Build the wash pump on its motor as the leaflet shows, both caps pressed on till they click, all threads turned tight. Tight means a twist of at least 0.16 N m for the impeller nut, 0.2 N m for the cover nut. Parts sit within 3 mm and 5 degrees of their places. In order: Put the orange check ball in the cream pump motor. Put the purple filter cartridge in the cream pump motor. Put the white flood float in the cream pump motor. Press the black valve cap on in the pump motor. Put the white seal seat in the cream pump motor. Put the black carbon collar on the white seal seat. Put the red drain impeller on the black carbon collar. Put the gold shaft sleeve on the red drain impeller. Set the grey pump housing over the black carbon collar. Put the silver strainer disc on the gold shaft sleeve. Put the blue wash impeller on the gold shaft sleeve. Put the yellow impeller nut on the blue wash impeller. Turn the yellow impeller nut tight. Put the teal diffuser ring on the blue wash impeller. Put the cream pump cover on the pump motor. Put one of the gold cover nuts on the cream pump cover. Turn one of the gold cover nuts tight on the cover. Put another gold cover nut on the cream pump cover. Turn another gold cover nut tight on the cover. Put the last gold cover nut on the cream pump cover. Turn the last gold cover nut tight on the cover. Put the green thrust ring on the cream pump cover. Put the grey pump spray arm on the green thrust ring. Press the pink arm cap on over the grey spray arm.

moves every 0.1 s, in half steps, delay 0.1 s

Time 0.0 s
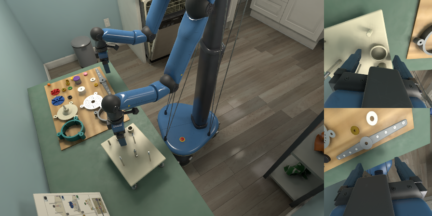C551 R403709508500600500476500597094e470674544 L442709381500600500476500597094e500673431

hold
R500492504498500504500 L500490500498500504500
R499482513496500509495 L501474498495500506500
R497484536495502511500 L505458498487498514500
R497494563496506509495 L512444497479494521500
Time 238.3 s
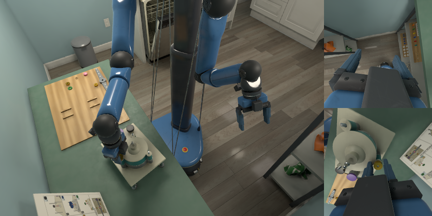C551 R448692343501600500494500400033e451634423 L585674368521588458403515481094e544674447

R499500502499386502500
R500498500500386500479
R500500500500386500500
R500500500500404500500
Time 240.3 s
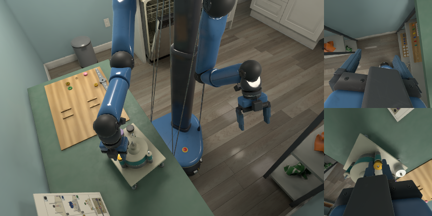C551 R448692344500600500404500529025e451634423 L585674368521588458403515481094e544674447

R500498500500612500500
R500498500500614500500
R498498499500614500500
R498498499500614500500
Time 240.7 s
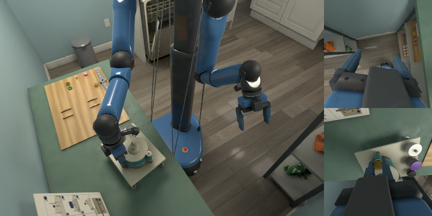C551 R448692344500600500460500592025e451634423 L585674368521588458403515481094e544674447

R500498500500614500500
R500498500500614500500
R500498500500614500500
R500498500500612500510
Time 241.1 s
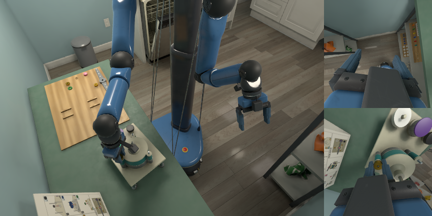C551 R448692344500600500544500590025e451634424 L585674368521588458403515481094e544674447

R500498500500612500507
R500498500500606500500
R500498500500566500500
R500498500500524500500
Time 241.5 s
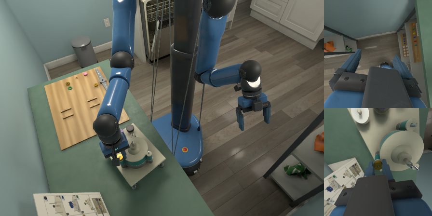C551 R448692343500600500595500532031e451634424 L585674368521588458403515481094e544674447

hold
hold
hold
hold
R500498500500450500500
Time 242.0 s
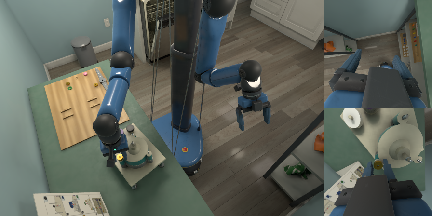C551 R448692343500600500596500527032e451634424 L585674368521588458403515481094e544674447

R500498500500402500500
R500500500500388500500
R499500502500388500500
R499500502500386500500
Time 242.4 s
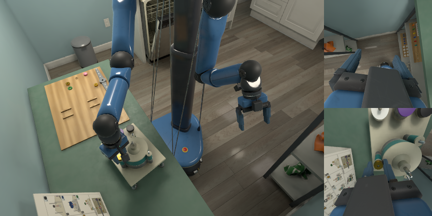C551 R448692343500600500548500588032e451634423 L585674368521588458403515481094e544674447

R500500500500386500500
R500500500500386500500
R500498500500386500500
R500500500500386500500
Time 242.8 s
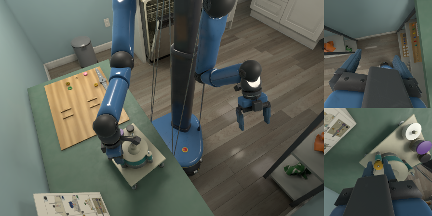C551 R448692343500600500463500593032e451634423 L585674368521588458403515481094e544674447

R500500500500386500500
R502500501500388500500
R502498501500388500500
R499500502500386500500
